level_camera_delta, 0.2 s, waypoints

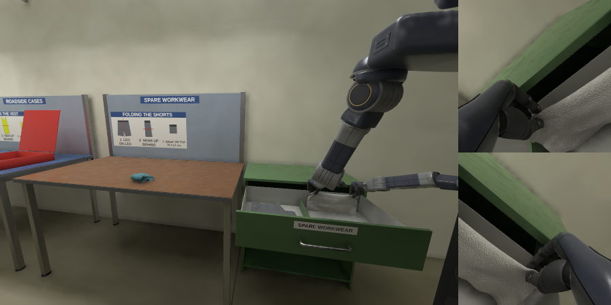R 789 454 1014, 6 92 39, 9 -39 92, 1, tips 15 38 125, 21 54 126, 7 53 126, -12 47 122, -28 49 109. L 572 454 1053, 6 92 38, -22 38 -90, 0, tips 16 -40 125, 23 -54 127, 2 -50 126, -13 -46 122, -27 -49 109. Base. Camera 1199, 0 18 98, 100 -1 0

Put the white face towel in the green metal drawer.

R496538474497500501499t506540479i499476489m498488493r500501500l500500500 L495538474493500502500t505461478i496524488m503511493r500499500l500499500 B500500500
